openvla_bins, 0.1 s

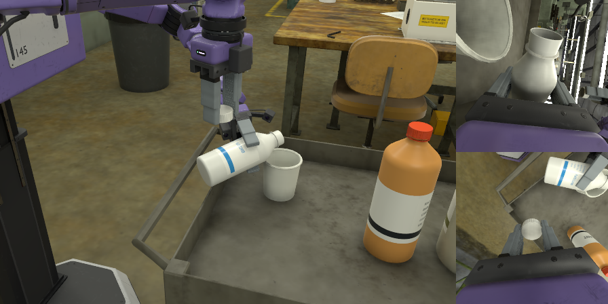R -11 -68 694, -3 87 49, 64 -36 68, 38. L 52 6 923, 26 68 -69, -5 -70 -71, 72. Camera 1377, 2 -87 -50

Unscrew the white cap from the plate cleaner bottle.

128 128 128 128 128 128 78 128 128 128 128 128 129 167
